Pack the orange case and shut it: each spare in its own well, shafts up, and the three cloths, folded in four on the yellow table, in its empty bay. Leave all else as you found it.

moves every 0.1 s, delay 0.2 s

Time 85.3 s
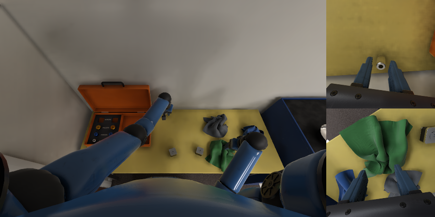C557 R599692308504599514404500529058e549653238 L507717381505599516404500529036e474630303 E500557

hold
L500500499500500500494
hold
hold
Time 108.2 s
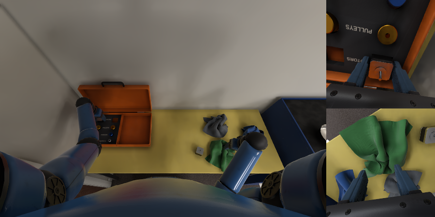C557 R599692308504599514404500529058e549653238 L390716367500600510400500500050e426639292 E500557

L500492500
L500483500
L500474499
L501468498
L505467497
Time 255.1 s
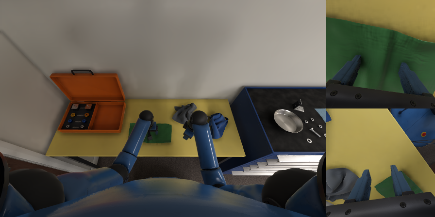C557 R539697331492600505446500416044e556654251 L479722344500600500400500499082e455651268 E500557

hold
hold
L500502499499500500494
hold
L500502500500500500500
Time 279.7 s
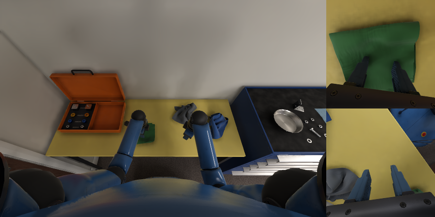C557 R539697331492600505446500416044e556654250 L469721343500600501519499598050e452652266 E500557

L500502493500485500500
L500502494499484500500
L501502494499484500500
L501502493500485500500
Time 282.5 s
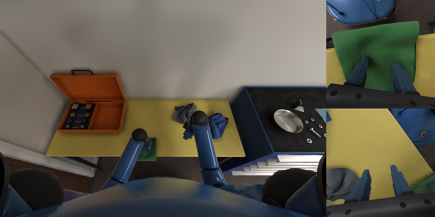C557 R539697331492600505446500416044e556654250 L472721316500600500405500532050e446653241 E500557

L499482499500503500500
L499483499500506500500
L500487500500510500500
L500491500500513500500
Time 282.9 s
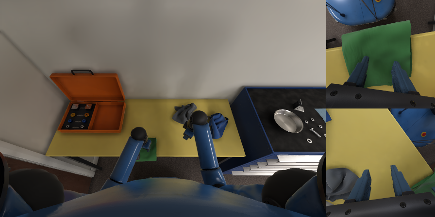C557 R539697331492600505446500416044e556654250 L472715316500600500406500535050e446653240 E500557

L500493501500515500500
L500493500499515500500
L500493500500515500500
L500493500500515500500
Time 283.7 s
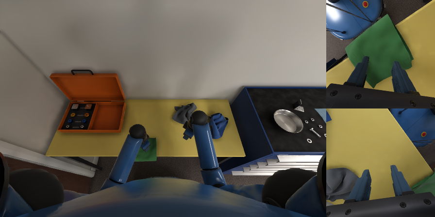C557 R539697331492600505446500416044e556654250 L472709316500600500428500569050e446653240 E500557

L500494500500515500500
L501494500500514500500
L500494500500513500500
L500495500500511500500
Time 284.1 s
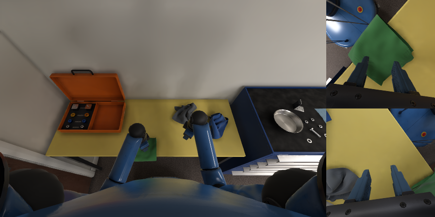C557 R539697331492600505446500416044e556654250 L472705316500600500449500586050e446653240 E500557

L500496500500508500500
L500497500500505500500
L500499500500503500500
hold
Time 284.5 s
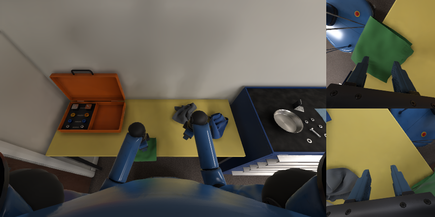C557 R539697331492600505446500416044e556654250 L472703316500600500462500593050e446653241 E500557

hold
hold
B496500500
B484500501
B468500501
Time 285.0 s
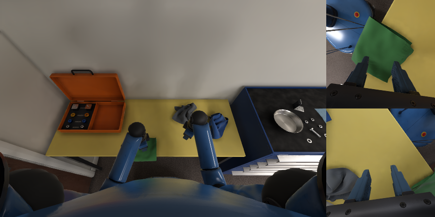C557 R539697331492600505446500416044e556654250 L472703316500600500464500593050e446653241 E500557

L500497495 B456500501
B452500501
B455500501
B465500501
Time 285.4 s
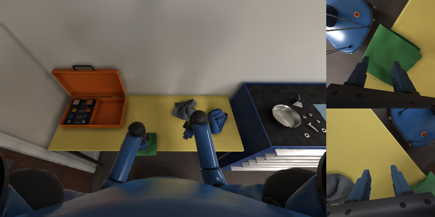C558 R539698330492600504446499416044e556653248 L472703314500600499464501593050e446653238 E500557

B482500500
hold
hold
hold
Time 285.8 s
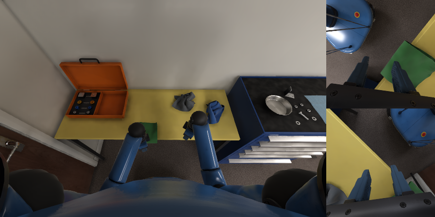C557 R539696333492600506446501416044e556654254 L472702318500600501464499593050e446654244 E500557

hold
hold
hold
hold
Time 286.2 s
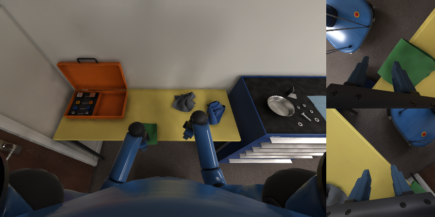C558 R539698330492600504446499416044e556653249 L472703315500600500464500593050e446653239 E500557

hold
hold
hold
hold
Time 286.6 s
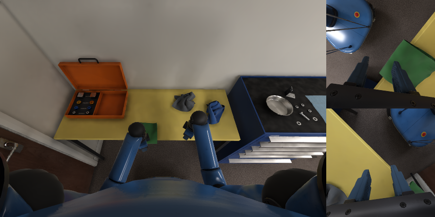C557 R539697331492600505446500416044e556654251 L472703316500600500464500593050e446653241 E500557

hold
hold
hold
hold
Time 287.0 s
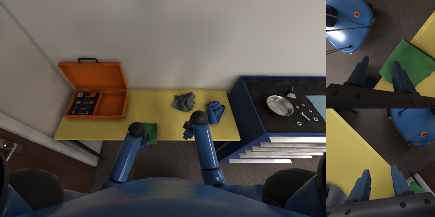C557 R539697331492600505446500416044e556654251 L472703316500600500464500593050e446653241 E500557

L500501501502501500500
L500502500505503501500
L500503500508504502500
L500504500510505502500
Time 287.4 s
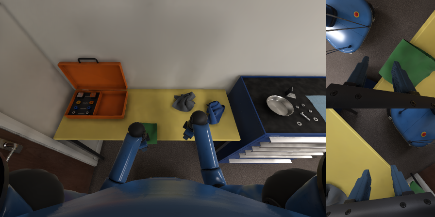C557 R539697331492600505446500416044e556654250 L472703316500600501464499593050e446653240 E500557

L500505500511506502500
L500505501512506502503
L500505502513506502500
L500505502513507502500
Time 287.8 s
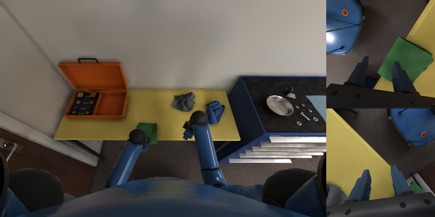C557 R539697331492600505446500416044e556654251 L472705316498599515472485595050e443652234 E500557

L500505501514507502500
L501505500514506502500
L501505500513506502500
L500505501513507503500
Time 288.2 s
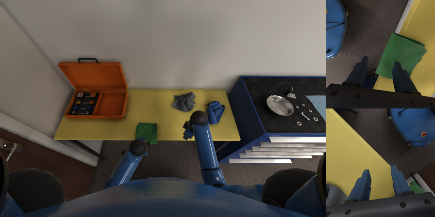C557 R539697331492600505446500416044e556654250 L472707317497594535482465592053e437650225 E500557

L500505501513507503500
L501505501513506502500
L501506501514505502500
L501507501514505502500
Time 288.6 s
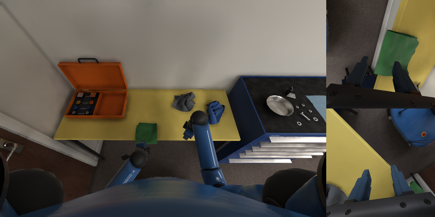C557 R539697331492600505446500416044e556654250 L473710317498584553493446584053e430647220 E500557

L500509501514503501500
L500510502515501500500
L500511502515500500500
L500511501514500500500
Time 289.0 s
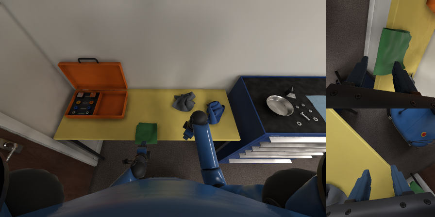C557 R539697331492600505446500416044e556654250 L473712318499573568500432573053e424645219 E500557

L500511501515500500500
L499511502515500500500
L500509502513500499500
L501507501511500499500
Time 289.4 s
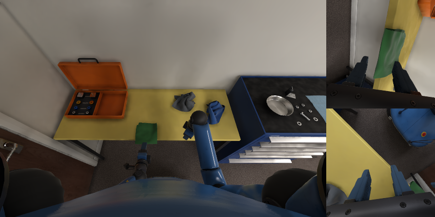C557 R539697331492600505446500416044e556654250 L473718318500554584501416554053e421646224 E500557

L501505501508500500500
L500503500505500500500
hold
hold
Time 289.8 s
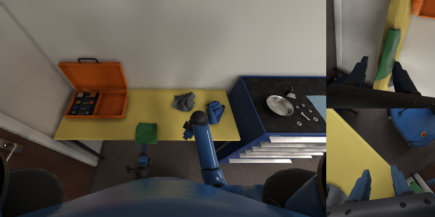C557 R539697331492600505446500416044e556654250 L473722319500538592500408538053e423648230 E500557

hold
L500500500
hold
L501500500
L501500499
hold
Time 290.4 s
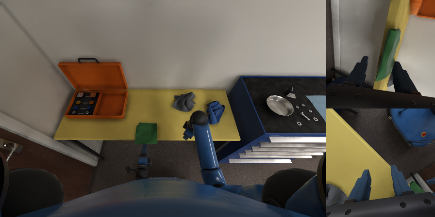C557 R539697331492600505446500416044e556654250 L473722319500537593500407537053e423648231 E500557

hold
hold
L500500506
L500499511501500500500
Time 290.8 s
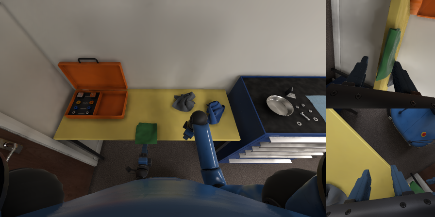C557 R539697331492600505446500416044e556654250 L473722319500537593500407537053e423648231 E500557

L500499515
L501499516500500500497
L501498516
L500498516
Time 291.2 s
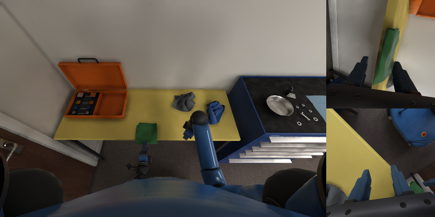C557 R539697331492600505446500416044e556654250 L473722324500536593500407536053e426649230 E500557

L500499514
L500499510
L500499505
hold
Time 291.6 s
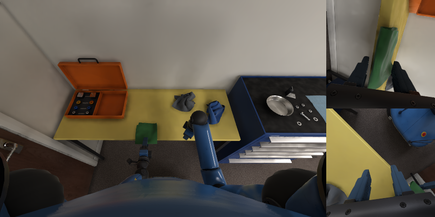C557 R539697331492600505446500416044e556654250 L474722330500536593500407536050e432650229 E500557

hold
L500500500500500500475
hold
hold
hold
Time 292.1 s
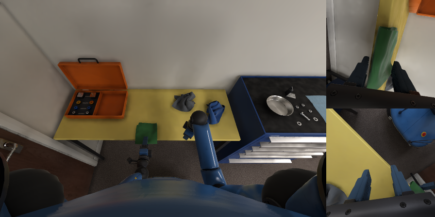C557 R539697331492600505446500416044e556654250 L474722331500536593500407536049e432650229 E500557

hold
hold
L500499500500500500475
hold
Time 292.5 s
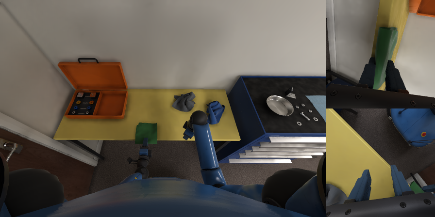C557 R539697331492600505446500416044e556654250 L474722331500536593500407536025e433650229 E500557

L500500500
hold
hold
hold
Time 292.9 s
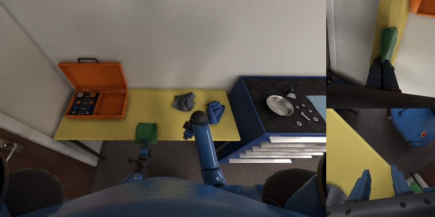C557 R539697331492600505446500416044e556654250 L474721331500536593500407536009e432650229 E500557

hold
L500493500498499500500
L500485501496499500500
L500478501493500500500
L499473502492500500500
L498470504491500500500
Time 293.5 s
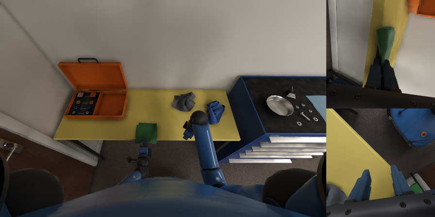C557 R539697331492600505446500416044e556654250 L474717332499541591500409541008e431650228 E500557

L496470506491500500500
L495471508491500500500
L494473509491500500500
L493473510490500500500
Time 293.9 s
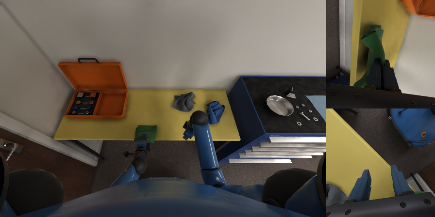C557 R539697331492600505446500416044e556654250 L472704334500553585499415553003e430648221 E500557

L492473511490501500500
L491475512490501500500
L489476513491500501500
L486479515493500501500
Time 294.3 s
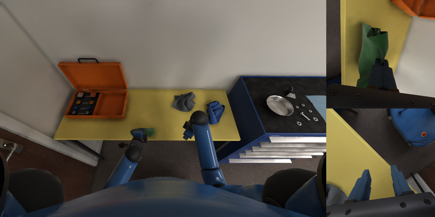C557 R539697331492600505446500416044e556654250 L469692338500565576499424565003e436648220 E500557

L483481517495500500500
L481482518495500500500
L480482518495500500500
L479484518495500501500
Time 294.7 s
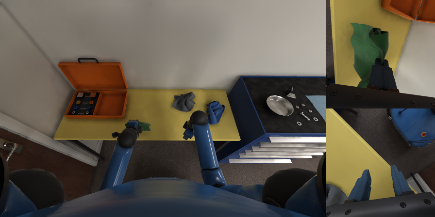C557 R539697331492600505446500416044e556654250 L462683345500572569500431572003e443651226 E500557

L479484518495499501500
L480483519495499500500
L480483519495500500500
L480484517495500500500
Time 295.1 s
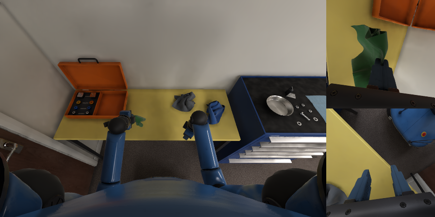C557 R539697331492600505446500416044e556654250 L454676352500577564500436577003e448653238 E500557

L482485516496500500500
L486489513497500500500
L490492508497500501500
L495495504
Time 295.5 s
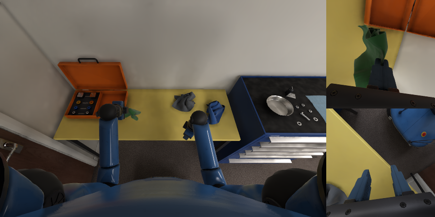C557 R539697331492600505446500416044e556654250 L445669361500581558500442581003e448654252 E500557

hold
hold
hold
hold
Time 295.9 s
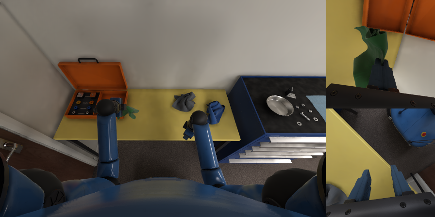C557 R539697331492600505446500416044e556654250 L443667362500582557501443582003e448653257 E500557

hold
B502500500
B507500500
B515500499
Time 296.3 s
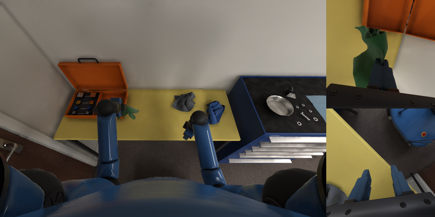C557 R539697331492600505446500416044e556654250 L443667362500582557500443582003e448653257 E500557

B522500499
B528499499
B532499499
B534500499
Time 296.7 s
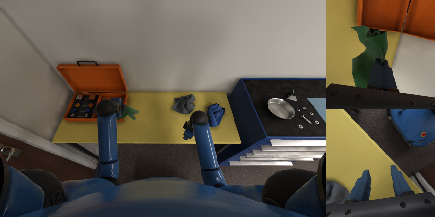C557 R539697331492600505446500416044e556654250 L443667363500582557500443582003e448653257 E500557

B533500499
B531499499
B528499499
B524500499
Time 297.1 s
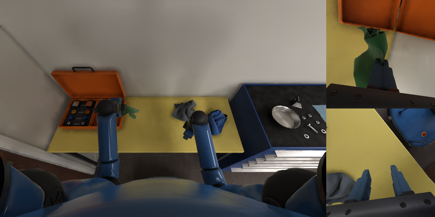C558 R539697330492600505446500416044e556654248 L443667362500583556500444583003e448653255 E500557

B518500499
B511500500
hold
hold
